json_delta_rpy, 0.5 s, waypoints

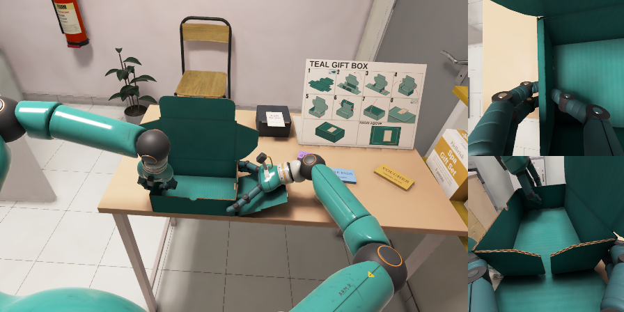R 577 -126 43, -12 90 -41, 99 12 -3, 126, tips 0 -89 137, 12 88 138, -12 87 138. L 532 84 44, 32 23 -92, 7 -97 -22, 4, tips 0 15 142, 12 -8 145, -12 -5 145. Base. Camera 6 -220 667, 74 12 -66, 19 -98 4

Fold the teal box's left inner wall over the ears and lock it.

{"right": {"position": {"x": 0.8, "y": 3.1, "z": 0.0}, "rotation": {"roll": -0.1, "pitch": -0.1, "yaw": -0.3}, "thumb": {"thumb_x": 0.0, "thumb_y": 3.8, "thumb_z": 2.4}, "index": {"index_x": 0.0, "index_y": -3.3, "index_z": 2.0}, "middle": {"middle_x": 0.0, "middle_y": 0.3, "middle_z": -0.2}}, "left": {"position": {"x": -1.8, "y": -4.4, "z": 3.1}, "rotation": {"roll": -5.3, "pitch": -0.5, "yaw": -0.4}, "grip": 0.20, "thumb": {"thumb_x": 0.0, "thumb_y": 10.8, "thumb_z": 2.0}, "index": {"index_x": 0.0, "index_y": -15.5, "index_z": 1.1}, "middle": {"middle_x": 0.0, "middle_y": -18.5, "middle_z": 1.1}}}
